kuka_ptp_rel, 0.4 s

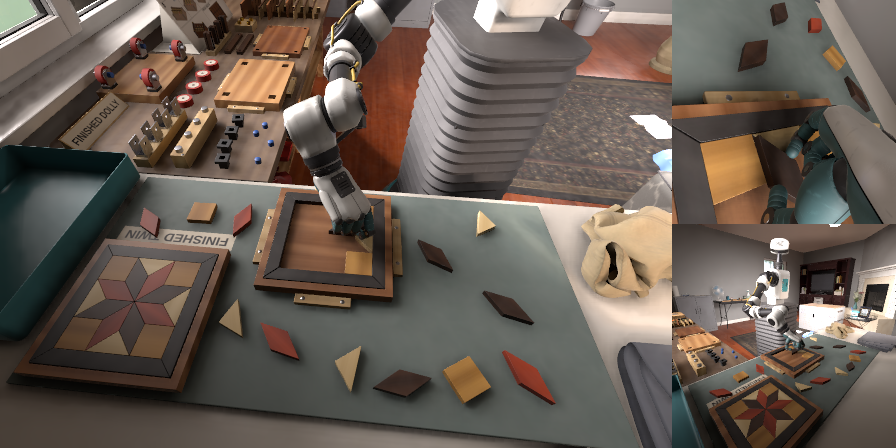R joints 17 48 84 71 -69 -43, 488 -463 33, 0 -1 -100, 82 57 0, 18, tips 18 24 106, 17 69 108, 6 45 63, -10 43 56, -22 42 51. Torso joints 269. Base. Camera 886 -529 538, -63 6 -77, 8 100 1

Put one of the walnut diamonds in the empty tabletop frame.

PTP_REL {A1 -0.70, A2 -0.34, A3 1.12, A4 -0.66, A5 0.16, A6 0.27}
GRIP(2.8)
